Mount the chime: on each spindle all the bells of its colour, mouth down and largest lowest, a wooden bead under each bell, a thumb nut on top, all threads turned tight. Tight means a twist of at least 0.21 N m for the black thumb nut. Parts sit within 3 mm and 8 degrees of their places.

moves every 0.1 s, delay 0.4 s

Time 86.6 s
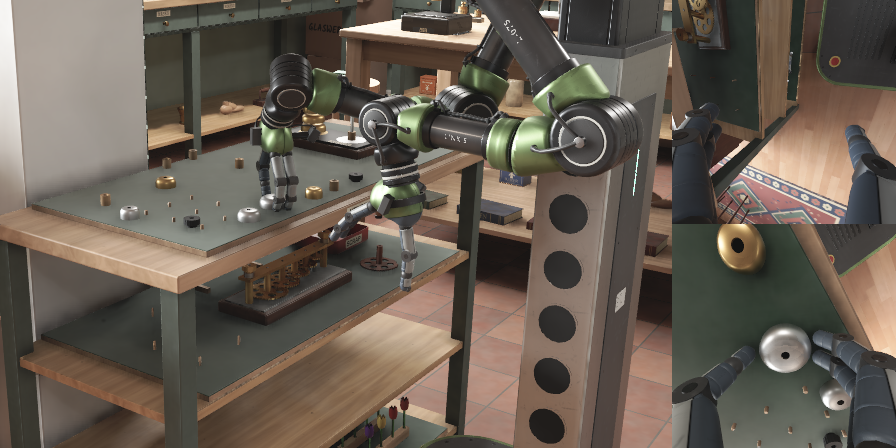C518 R474631697500600499543499410060t500461645i512538646m488538647e561594710 L518641645469592523574539445126t500575645i512426647m488426647e591575590

Ri500495500
Rt500500501i500495500m500495500
Rt500499500i500500501m500495500
Ri500501500m500499500
Rt500504499i500498499m500499499
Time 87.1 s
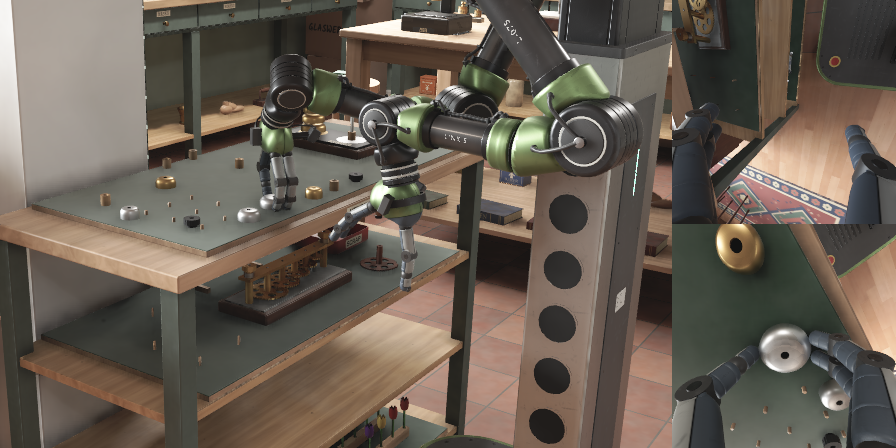C518 R474631697500600500543500410050t500467645i512533647m488535647e561594709 L518641645469592523574539445126t500575645i512426647m488426647e591575590

Rt500509498i500495499m500496499
Rt500510498i500494499m500495499
Ri500493499m500494499
R501497501t500507499
R501492502
R503484508
R507477517
R513470533
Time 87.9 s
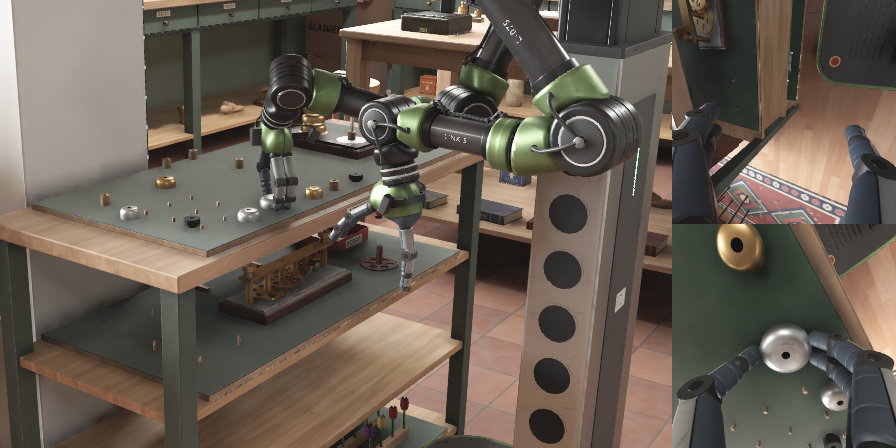C518 R474631697500600500543500410047t500469645i512533646m488533646e561594709 L518641645469592523574539445126t500575645i512426647m488426647e591575590

R519465548
R524463561
R528463570500500500500
R530464574
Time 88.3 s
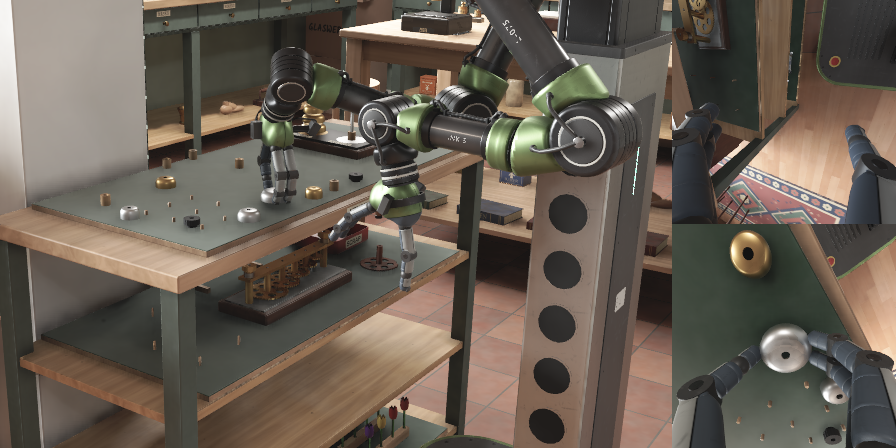C518 R475627700500600500543500410047t500468645i512533646m488533646e562595711 L518641645469592523574539445126t500575645i512426647m488426647e591575591

R530465576
R531466577
R531468577
R531470578
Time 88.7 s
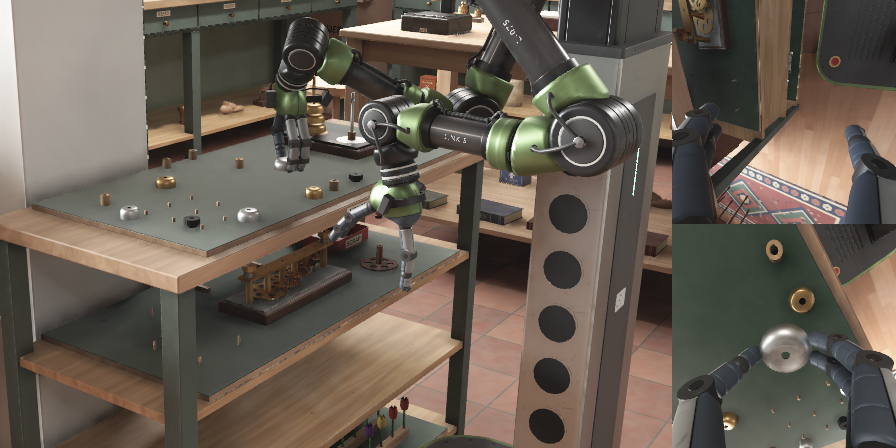C518 R482615720499600499543500410047t500468645i512533646m488533646e567597718 L518641645469592523574539445126t500575645i512426647m488426647e591575591

R531472578
R531475579
R532477580
R532481581
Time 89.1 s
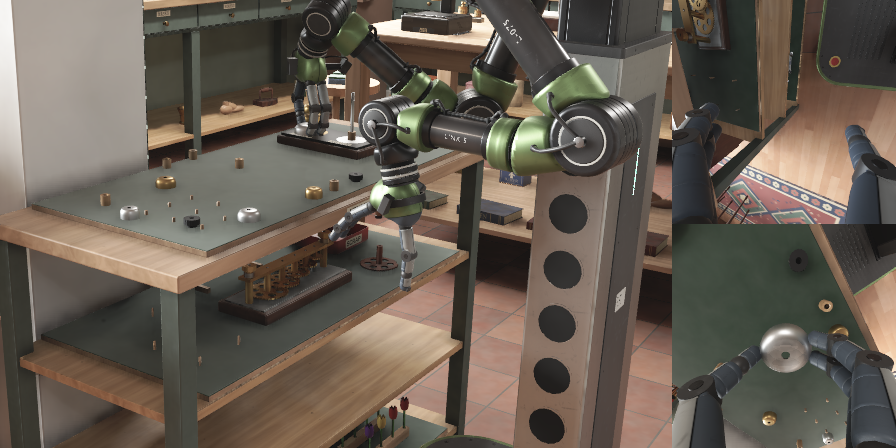C518 R491604745499600499543499410047t500468645i512533646m488533646e569598726 L518641645469592523574539445126t500575645i512426647m488426647e591575591

R532484580
R530491576
R528497570
R523503555
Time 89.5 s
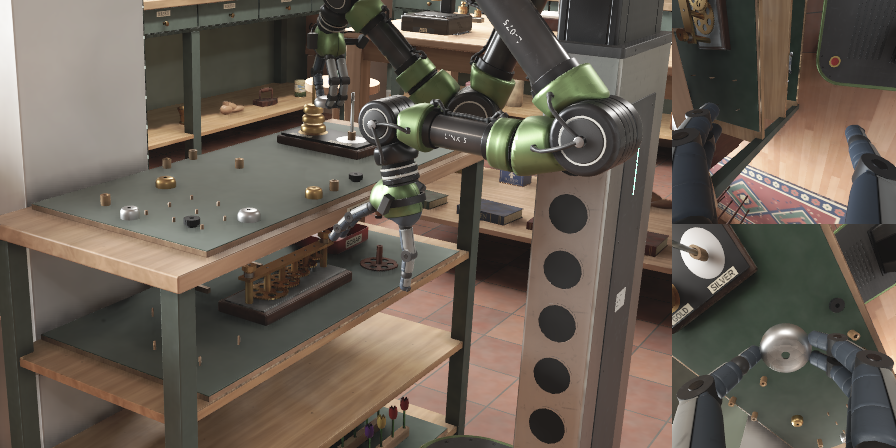C518 R500596771500600499543499410047t500468645i512533646m488533646e568597735 L518641645469592523574539445126t500575645i512426647m488426647e591575591

R517506540
R510505523
hold
hold
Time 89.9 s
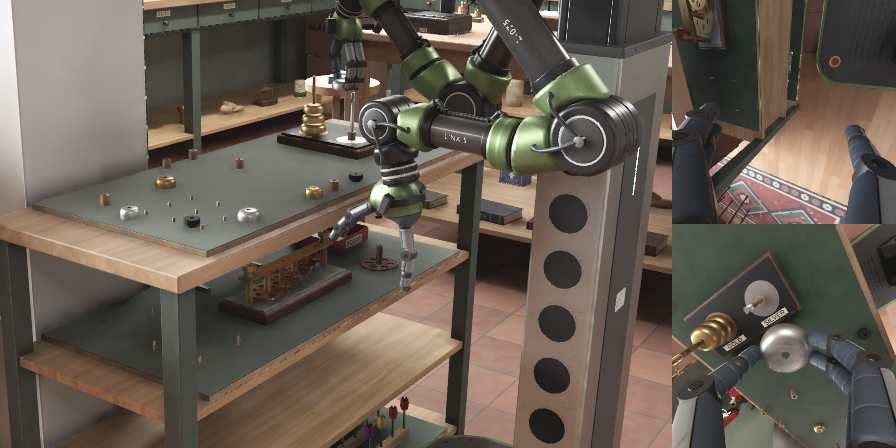C518 R508594796500600499543499410047t500468645i512533646m488533646e569595745 L518641645469592523574539445126t500575645i512426647m488426647e591575591

hold
hold
R500507499
R500514498501500500500
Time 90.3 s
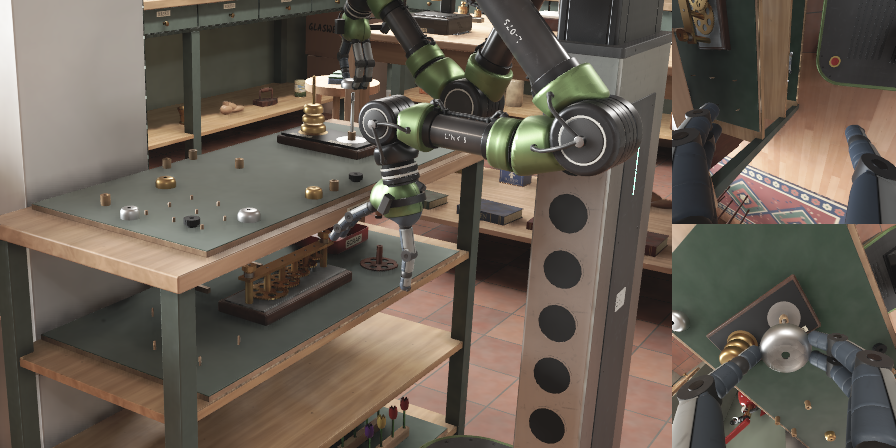C518 R511595804500600499543499410047t500468645i512533646m488533646e570595747 L518641645469592523574539445126t500575645i512426647m488426647e591575590

R500517498
R500515498
R501512499
R501511499
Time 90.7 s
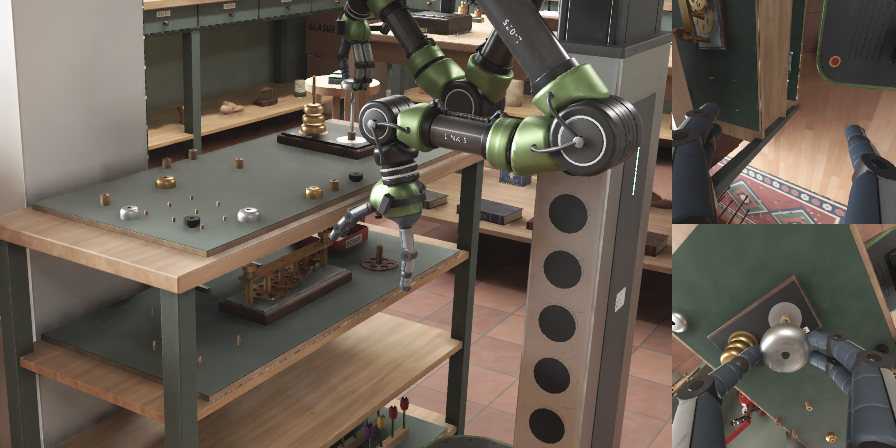C518 R511597804500600500543500410047t500468645i512533646m488533646e571596746 L518641645469592523574539445126t500575645i512426647m488426647e591575590

R501516500
R501523499
R501530499
R500534499
